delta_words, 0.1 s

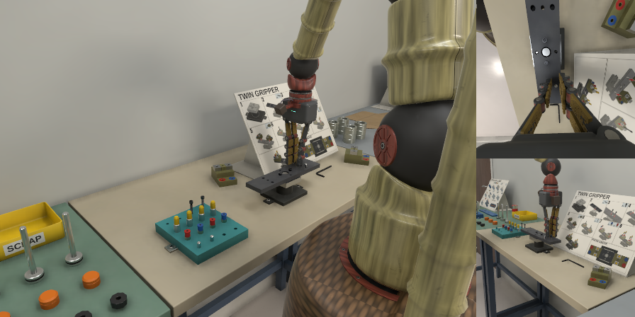R 177 410 1006, 0 100 1, -68 0 73, 17. Camera 504, 0 38 93, 100 -1 0

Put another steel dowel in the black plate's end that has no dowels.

R up 4 tipaway 0
